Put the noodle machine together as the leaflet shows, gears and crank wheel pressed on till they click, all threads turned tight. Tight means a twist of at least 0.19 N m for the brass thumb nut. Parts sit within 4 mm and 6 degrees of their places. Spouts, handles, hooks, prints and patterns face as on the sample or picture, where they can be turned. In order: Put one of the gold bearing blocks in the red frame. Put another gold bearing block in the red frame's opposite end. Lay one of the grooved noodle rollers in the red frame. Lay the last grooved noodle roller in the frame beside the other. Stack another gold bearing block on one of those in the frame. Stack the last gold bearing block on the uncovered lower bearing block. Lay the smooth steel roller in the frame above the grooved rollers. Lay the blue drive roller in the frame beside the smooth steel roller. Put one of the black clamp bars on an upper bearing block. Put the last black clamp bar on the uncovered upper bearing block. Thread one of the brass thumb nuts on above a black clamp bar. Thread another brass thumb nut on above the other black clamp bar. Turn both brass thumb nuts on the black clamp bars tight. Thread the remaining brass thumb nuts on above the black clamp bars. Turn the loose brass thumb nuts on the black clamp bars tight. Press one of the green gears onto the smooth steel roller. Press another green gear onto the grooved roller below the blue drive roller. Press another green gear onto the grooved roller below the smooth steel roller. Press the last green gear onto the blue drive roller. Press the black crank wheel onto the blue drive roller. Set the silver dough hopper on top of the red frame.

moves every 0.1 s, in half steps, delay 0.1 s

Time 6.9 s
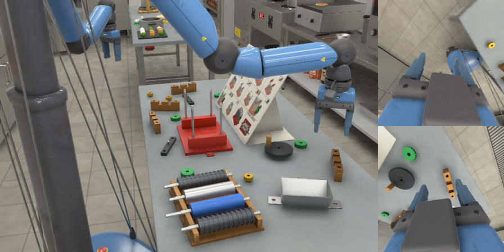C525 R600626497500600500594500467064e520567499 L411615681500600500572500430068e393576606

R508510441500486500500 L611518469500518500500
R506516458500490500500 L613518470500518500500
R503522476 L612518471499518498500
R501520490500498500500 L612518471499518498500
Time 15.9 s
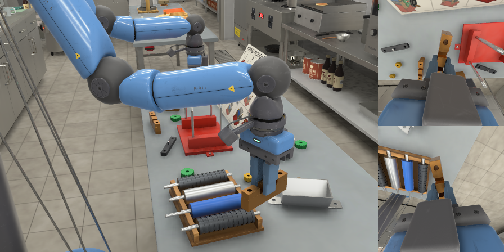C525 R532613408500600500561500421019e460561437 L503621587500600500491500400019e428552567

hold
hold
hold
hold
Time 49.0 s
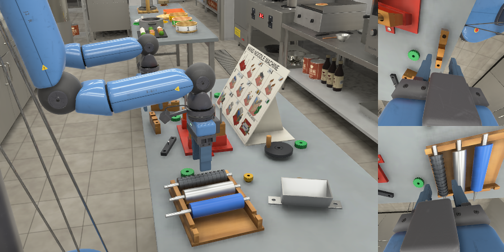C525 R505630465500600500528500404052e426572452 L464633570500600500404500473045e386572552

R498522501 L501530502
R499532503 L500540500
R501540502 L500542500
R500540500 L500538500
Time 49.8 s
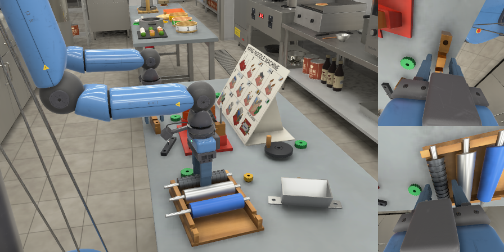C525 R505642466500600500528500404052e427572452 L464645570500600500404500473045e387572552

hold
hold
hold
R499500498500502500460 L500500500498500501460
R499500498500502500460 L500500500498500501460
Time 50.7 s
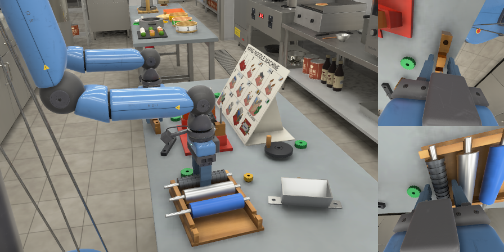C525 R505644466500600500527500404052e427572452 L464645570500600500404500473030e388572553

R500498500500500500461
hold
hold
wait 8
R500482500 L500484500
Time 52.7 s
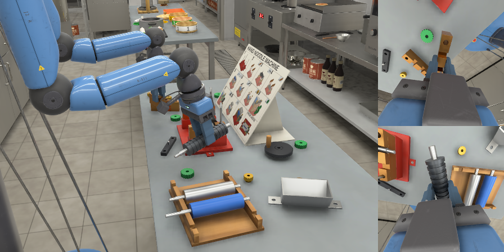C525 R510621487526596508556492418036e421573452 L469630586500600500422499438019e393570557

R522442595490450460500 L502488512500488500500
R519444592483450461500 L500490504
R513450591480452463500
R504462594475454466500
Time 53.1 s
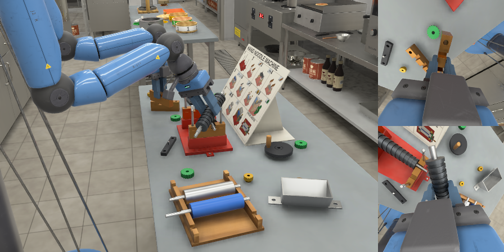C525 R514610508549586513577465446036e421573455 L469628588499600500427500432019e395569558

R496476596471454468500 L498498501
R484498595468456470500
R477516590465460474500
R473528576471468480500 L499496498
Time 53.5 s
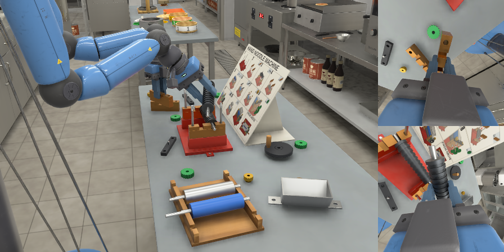C525 R513607529564576513577438485036e423572461 L469628589499600500427500432019e395569559

R474534560476476486500
R479536541484484491500
R485534527490490494500
R490524515494494497500
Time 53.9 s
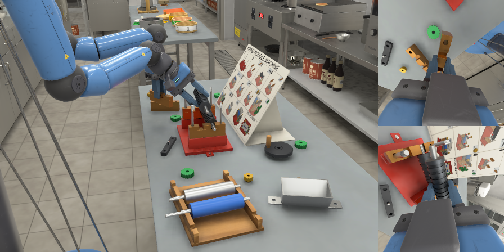C525 R508615542569571511571430508036e424571467 L469628589500600500427500432019e395569558

R494514506
hold
hold
hold
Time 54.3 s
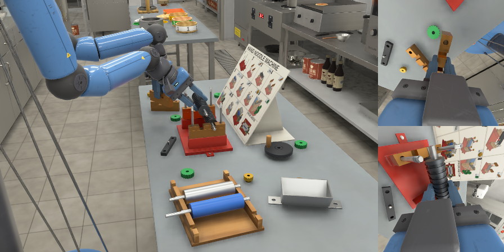C525 R508619544569571511570430511036e425570469 L469628589500600500427500432019e395569558

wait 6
R496498497
L497494499
hold
L499496498
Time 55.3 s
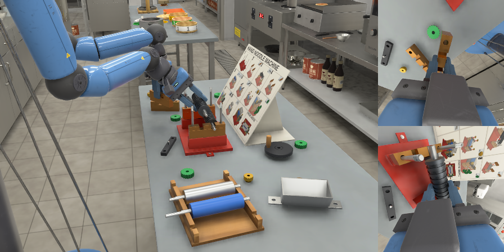C525 R507619543569571511570430511036e425570469 L469628589500600500427500432019e395569558

L499496498
R497496499
R492504498
R485512497501500497500
R482518496
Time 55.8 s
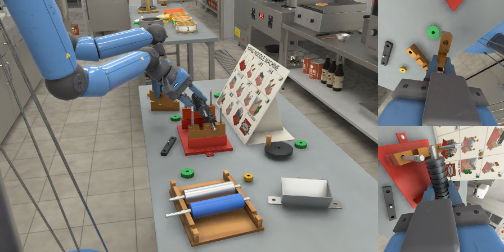C525 R507619543569571511570430511036e424570469 L469628589499600500427500432019e395569558

R485518497
R492516498
R497514499500500500500
R499512498
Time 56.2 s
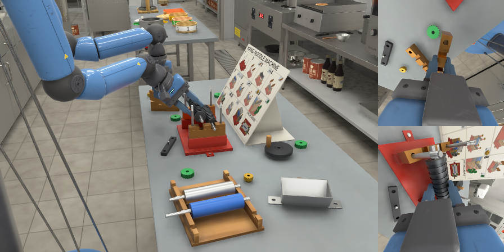C525 R504624543570571511570429511036e423571468 L469628588500600500427500432019e395569558

R498508501
hold
hold
hold
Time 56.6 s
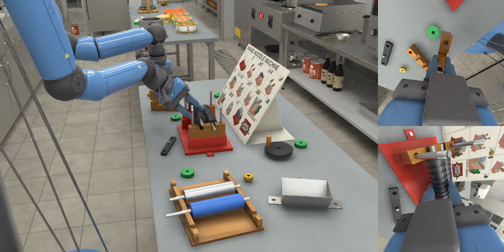C525 R504627543570571511570429511036e424570468 L469628589499600500427500432019e395570558

R498502496
R499508498
R497510499
R497510499
R497512499
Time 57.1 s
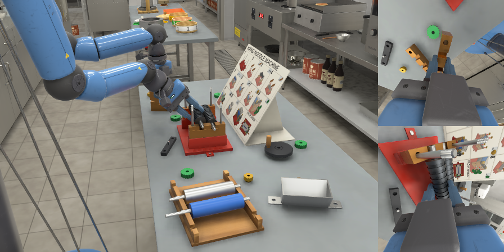C525 R504629543570571511570429511036e424570469 L469628588500600500427500432019e395569558

R497508499
R497504499
hold
hold
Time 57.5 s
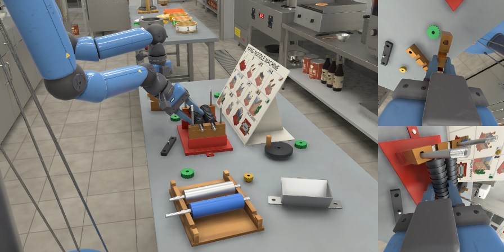C525 R504631543570571511570429511036e424570469 L469628588500600500427500432019e395569558

R499498498500500500510
R499498498500500500509
hold
hold
hold
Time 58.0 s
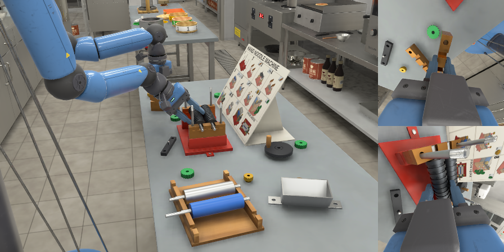C525 R504631543570571511570429511045e424570469 L469628588500600500427500432019e395569558

hold
hold
hold
hold
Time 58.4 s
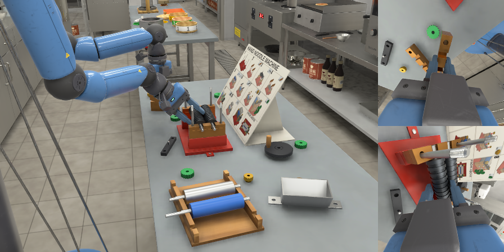C525 R504631543570571511570429511045e424570469 L469628588500600500427500432019e395569558

R489488497 L508488493500492500500
R474474494501500502507 L520480487500482500500
R453458480505504504500 L539464476499468498500
R438450461509512509500 L554452466499454498500
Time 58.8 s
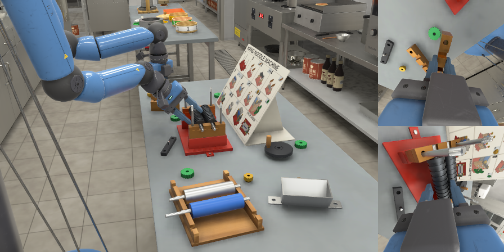C525 R501628542569571511570430511045e422571467 L471626587500600500432500427019e397569559

R441462430519526522500 L567442461500444500500
R451482402527540533500 L572440456500442500500
R464498389529546536500 L571440459500444500500
R478506389527550537500 L566446462500446500500
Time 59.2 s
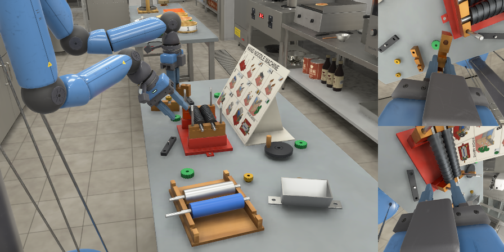C525 R489621528560580509580441488045e415573453 L485615579500600500465500406019e408565559

R492510390523552538500 L555452467500452500500
R504510391519554535500 L546460472499460498500
R518510387517556534500 L537468480499468498500
R533510386514554533500 L528476485500476500500
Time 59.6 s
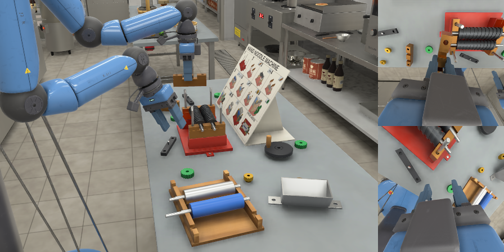C525 R487622504539592506580470448052e407573444 L498605572500600500501500400019e420559558

R544508385509550529500 L518486488500484500500
R549506386505548527500 L511494492500490500500
R551506390502544524500
R551506394501540522500
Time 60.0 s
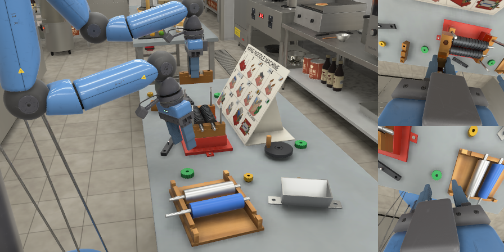C525 R495624479518598504558492419052e410573448 L503603569500600500515500401019e425556557

R547508406499534519500
R540510419497528515500
R532514437495522512500
R522518453498516508500
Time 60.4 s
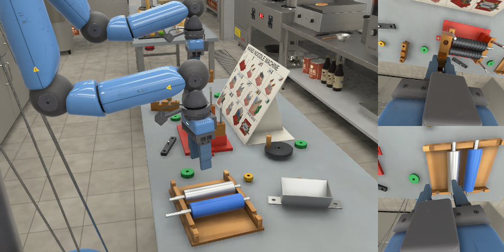C525 R505626459504600502536500407052e423573450 L503603569500600500515500401019e425555557

R514518472498510505500
R507514484498506501500
hold
hold
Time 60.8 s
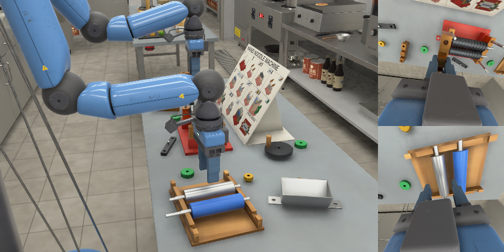C525 R509630452500600500528500404052e429572450 L503603569500600500515500401019e425555557

hold
hold
R500500500
hold
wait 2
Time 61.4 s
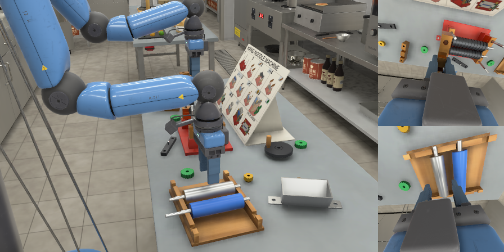C525 R509630452500600500527500404052e429572450 L503603569500600500515500401019e425555557

L501496486
L504496470
L504500466501498497500
L502508471
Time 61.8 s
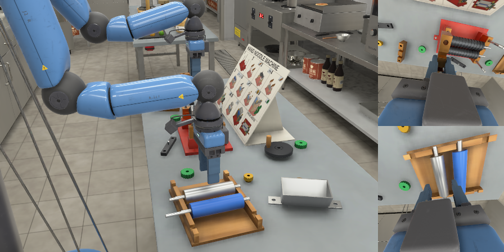C525 R509630452500600500527500404052e429572450 L504603565500600500515500401019e425555556

L502514483500500500500
L502514495
L498516501
L498518501
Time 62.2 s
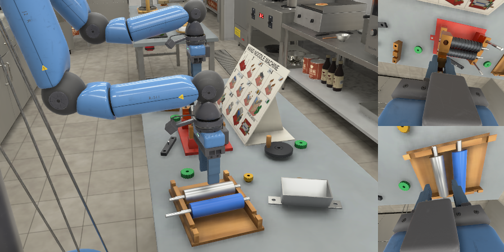C525 R509630452500600500527500404052e429572450 L504606562500600500516500401019e425556554

L500516500
L500512500
L499504498
hold
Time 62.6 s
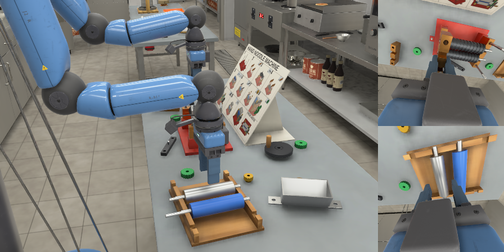C525 R509630452500600500527500404052e429572450 L504611562500600500516500401019e424556554

hold
hold
L498506501
L498518501
L500532500
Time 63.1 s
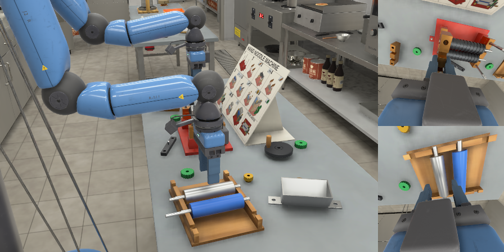C525 R509630452500600500527500404052e429572450 L504611562500600500516500401019e424556554

L500540500
L498534501
L498524501
L500514500
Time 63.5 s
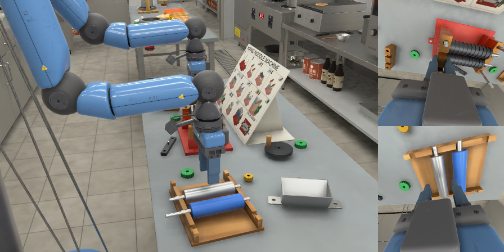C525 R509630452500600500527500404052e429572450 L504620562500600500516500401019e424556554

L500506500
L500500500
hold
hold
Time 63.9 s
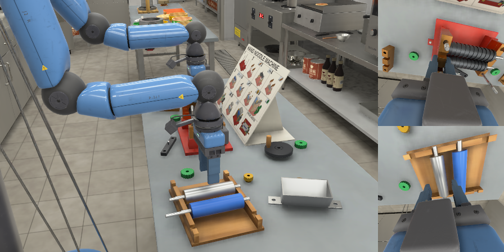C525 R509630452500600500527500404052e429572450 L504623562500600500516500401019e425556554

hold
hold
L501498502
hold
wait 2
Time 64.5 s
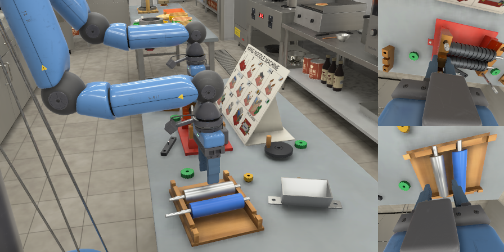C525 R509630452500600500527500404052e429572450 L504623562500600500516500401019e425556554

L501500502500500500517
hold
hold
hold
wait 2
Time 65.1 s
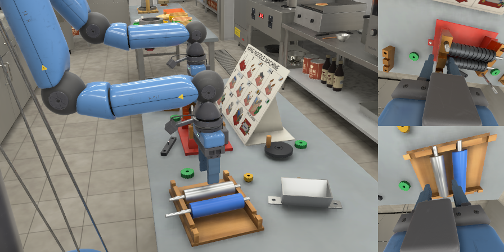C525 R509630452500600500527500404052e429572450 L504623563500600500516500401036e425556554

L497500499
hold
hold
hold
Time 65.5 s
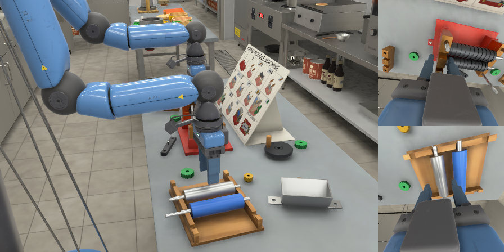C525 R509630452500600500527500404052e429572450 L504623562500600500516500401036e425556554

L500486500
L500468500500500500509
L499446498
L495434507
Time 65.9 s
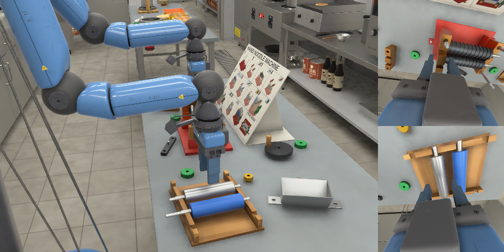C525 R509630452500600500527500404052e429572450 L504618562500600500516500401036e424556554

L483462544499506498500
L468502579496512497500
L456532595497514499500
L449544599497514499500
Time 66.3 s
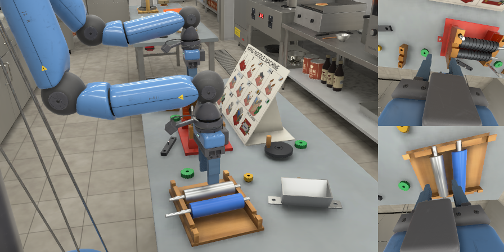C525 R509630451500600500527500404052e429572450 L499613574502600498510498401045e421558558

L441550592499514498500
L437546585502516499500
L433540578503516501500
L433532573503514501500
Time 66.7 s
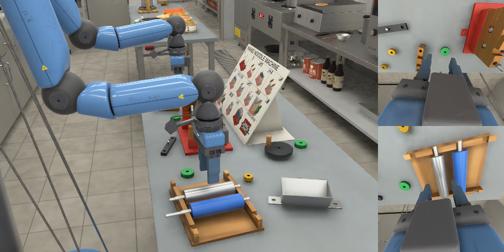C525 R509630452500600500527500404052e429572450 L486623594502600497498497400045e412562564

L439524563504512503500
L448520556504510503500
L460522543503506501500
L472524529503504501500
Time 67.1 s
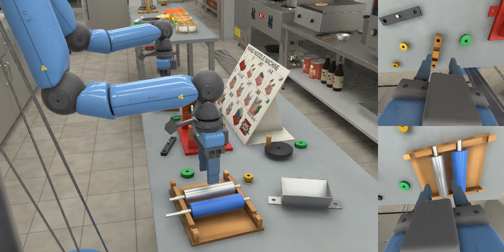C525 R509630452500600500527500404052e429572450 L474629607501600499490499401045e405565568

L484520516
L492514507
L498508501
hold
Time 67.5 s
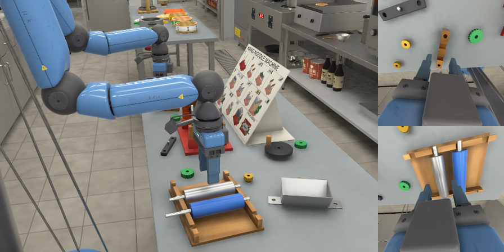C525 R509630452500600500527500404052e429572450 L470633610500600500488500401045e403565568

hold
hold
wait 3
R498510501 L499514498
R497520499 L499530498
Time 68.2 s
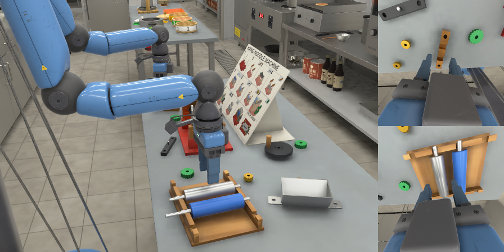C525 R509631452500600500527500404052e429572450 L471633610500600500489500401045e403565568

R497530499 L499538498
R498538501 L499540498500502500500
R500538500 L500538500
R500534500 L500530500500500500500
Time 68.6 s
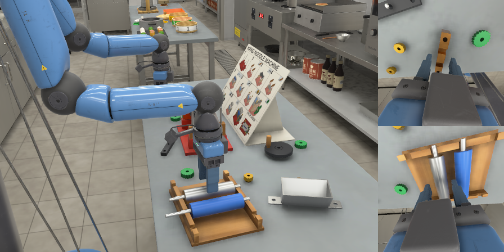C525 R509638452500600500527500404052e429572450 L470642610500600500488500401045e404565569

R500528500 L500514500
R498522501 L500504500
hold
R499502498
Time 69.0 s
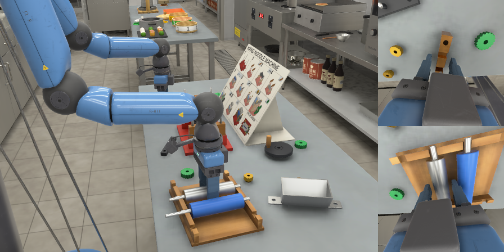C525 R509644452500600500527500404052e430572450 L471645610500600500488500401045e405564570

hold
R500500500
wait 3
R501500502
hold
hold
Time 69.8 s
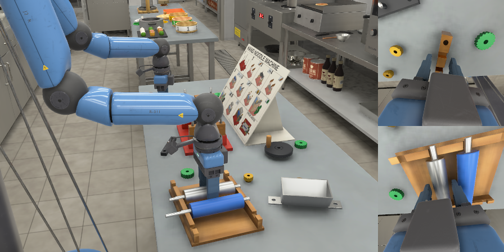C525 R509644452500600500527500404052e430572450 L471645610500600500488500401045e405564570

hold
R500500500500500500460 L500498500500500500460
R500500500500500500460 L500498500500500500460
R500498500500500500460 L500500500500500500460
hold
R500500500500500500460
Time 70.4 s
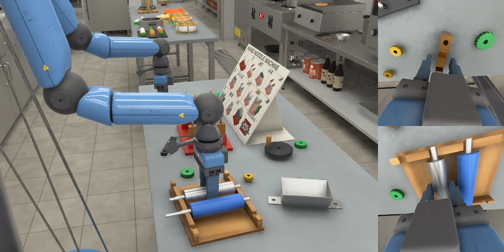C525 R509644452500600500527500404036e430571450 L471645610500600500488500401041e405564570

L500498500500500500466
hold
hold
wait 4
R499486498 L500482500
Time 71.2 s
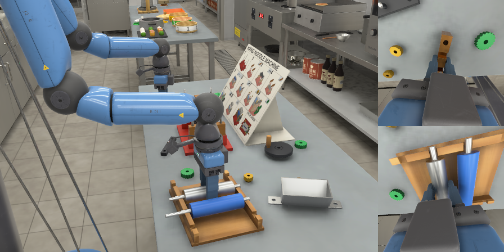C525 R509644452500600500527500404036e430571450 L471645610500600500488500401019e405564570

R499470503500498500500 L502462495
R501448518500492500500 L513442465500496496500
R501434538501482497500 L526428431500494491500
R500444566501470493500 L537424409499492489500
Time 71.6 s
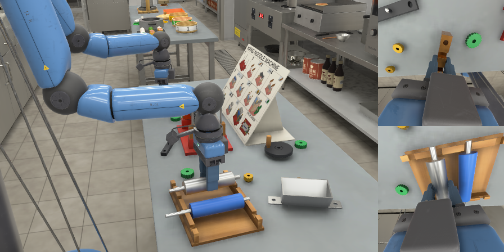C525 R509636455500600500532500405036e429572450 L473636605502600500490500401019e403566567

R498466588500460491500 L545424403497490490500
R500480587500460491500 L552422408498490492500
R501482577501466493500 L559418415498490492500
R501486561500472496500 L564414421497490495500
